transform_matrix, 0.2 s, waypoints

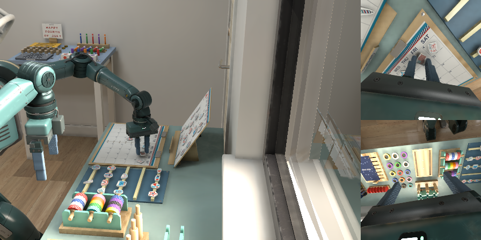R 315 -284 295, 0 0 -100, 0 100 0, 110. L 512 286 17, 0 0 -100, -93 -38 0, 24. Base. Camera 576 -1168 795, 5 91 -41, 100 -5 2
right matrix: -1.000 0.000 0.000 0.315 0.000 1.000 0.000 -0.284 0.000 0.000 -1.000 0.295; gripper: 0.110
left matrix: 0.380 -0.925 -0.002 0.512 -0.925 -0.380 0.001 0.286 -0.002 0.001 -1.000 0.017; gripper: 0.024
base: 0.000 0.000 0.000

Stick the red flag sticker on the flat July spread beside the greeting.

left matrix: 0.380 -0.925 -0.001 0.512 -0.925 -0.380 0.002 0.286 -0.002 0.000 -1.000 0.015; gripper: 0.020
